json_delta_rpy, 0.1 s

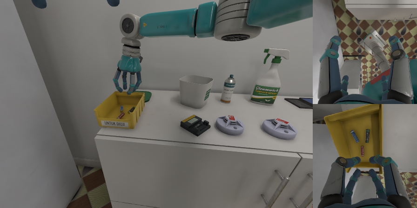R 610 -266 133, 13 15 -98, -98 16 -11, 32, tips 0 -22 123, 23 0 123, 0 23 123, -23 0 123. L 349 -67 359, 0 0 -100, 0 -100 0, 126, tips 0 73 123, 73 0 123, 0 -73 123, -73 0 123. Camera 149 -56 312, 71 -55 -44, -61 -79 0

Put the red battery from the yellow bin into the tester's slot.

{"right": {"position": {"x": 2.1, "y": 8.5, "z": -16.3}, "rotation": {"roll": 0.1, "pitch": 0.1, "yaw": 0.1}}}
